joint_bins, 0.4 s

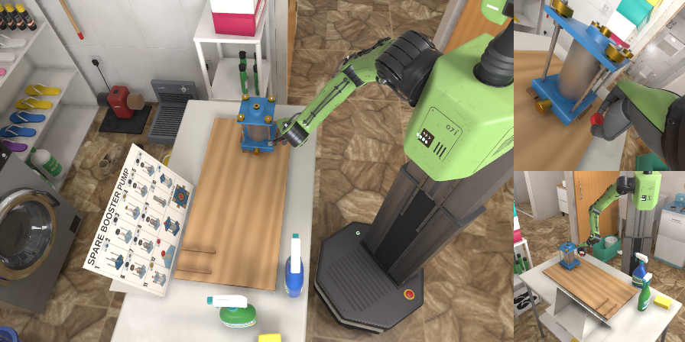R joints -31 41 104 -96 127, 186 -488 86, -4 -12 -99, -38 -92 12, 10, tips 15 29 124, 15 66 125, 7 43 63, -10 42 56. Torso joints 909. Base. Camera 647 214 1169, -23 -49 -84, -85 52 -7

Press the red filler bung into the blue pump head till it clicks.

123 131 135 129 126 0 128 128 128 128 128 128 128 129 128 127 129 127 128 128 128 128
